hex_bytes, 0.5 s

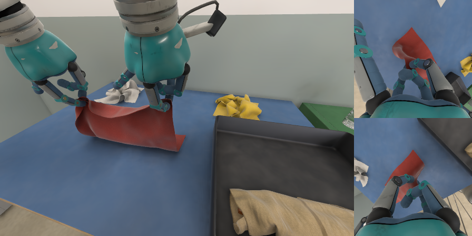R -18 119 221, 7 93 35, -32 35 -88, 0, tips 0 -6 122, -18 0 79, 0 7 122, -101 0 103. L -210 134 271, 8 93 36, 12 -37 92, 0, tips 0 -1 117, 98 0 106, 0 -13 126, 17 0 79. Base. Head 11 35. Camera 278, 0 58 81, 100 0 0

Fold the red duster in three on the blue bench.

82B93B87E7C37F7805FFF80080080080080080080080080080080080081C6A787A85180B7FDFFB800800800800800800800800800800800800800800800800800
